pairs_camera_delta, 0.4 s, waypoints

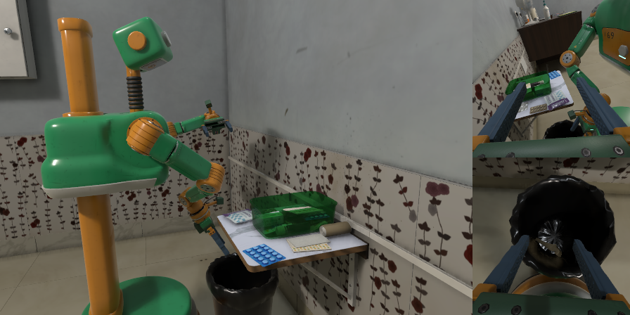R -46 321 1099, 51 82 26, 23 17 -96, 70. L -65 -98 1154, 21 35 -92, -97 21 -14, 80. Camera 858, -3 -98 -19

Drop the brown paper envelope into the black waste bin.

R: position x=-7 y=-29 z=+5 rotation rx=-0.1 ry=+0.1 rz=-0.2 grip=-1 | L: position x=+0 y=+0 z=+0 rotation rx=+0.1 ry=+0.0 rz=+0.0
